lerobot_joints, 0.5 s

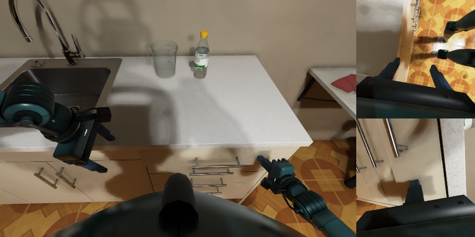R joints -23 38 -9 99 -165 4 -67, 429 -321 814, 89 19 -41, 42 0 91, 0. L joints 104 67 -116 136 -97 60 -24, 340 193 1011, 13 -26 -96, -99 1 -14, 79. Torso joints 479. Base. Head 0 48. Camera 107 0 1405, 67 0 -74, 0 -100 0
{"right_j1.pos": -22.6, "right_j2.pos": 37.7, "right_j3.pos": -9.1, "right_j4.pos": 99.3, "right_j5.pos": -165.1, "right_j6.pos": 4.4, "right_j7.pos": -67.5, "right_grip.pos": 0, "left_j1.pos": 104.4, "left_j2.pos": 67.4, "left_j3.pos": -116.2, "left_j4.pos": 135.6, "left_j5.pos": -96.8, "left_j6.pos": 60.5, "left_j7.pos": -23.5, "left_grip.pos": 71, "t1.pos": 479.0, "forward.pos": 0.0, "left.pos": 0.0, "turn_left.pos": 0.0, "pan.pos": 0.1, "tilt.pos": 48.0}

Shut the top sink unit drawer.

{"right_j1.pos": -21.1, "right_j2.pos": 35.5, "right_j3.pos": -9.2, "right_j4.pos": 97.0, "right_j5.pos": -165.0, "right_j6.pos": 2.1, "right_j7.pos": -69.8, "right_grip.pos": 2, "left_j1.pos": 104.4, "left_j2.pos": 67.3, "left_j3.pos": -116.2, "left_j4.pos": 135.5, "left_j5.pos": -96.7, "left_j6.pos": 60.5, "left_j7.pos": -23.6, "left_grip.pos": 71, "t1.pos": 478.9, "forward.pos": 0.0, "left.pos": 0.0, "turn_left.pos": 0.0, "pan.pos": 0.1, "tilt.pos": 47.9}
